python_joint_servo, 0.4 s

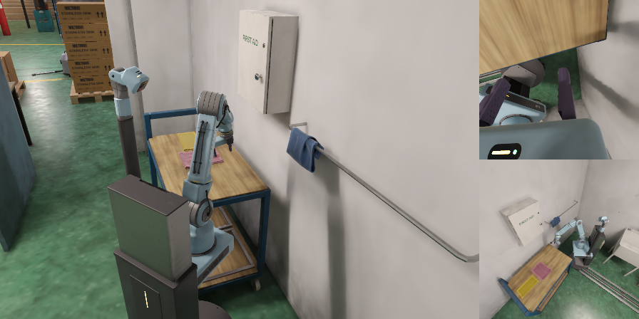R joints -1 15 23 112 -32 51 146, 502 136 1043, 24 -3 -97, 79 -57 21, 72. Torso joints 491. Base. Camera -729 -682 1794, 75 46 -48, 53 -84 3
arm.servo_j([-0.014, 0.261, 0.396, 1.949, -0.550, 0.887, 2.548])
arm.gripper.move(0.072)
torso.move(0.491)
base.move(0.000, 0.000, 0.000)

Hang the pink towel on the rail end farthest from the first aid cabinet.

arm.servo_j([-0.127, 0.466, 0.438, 1.781, -0.556, 0.900, 2.670])
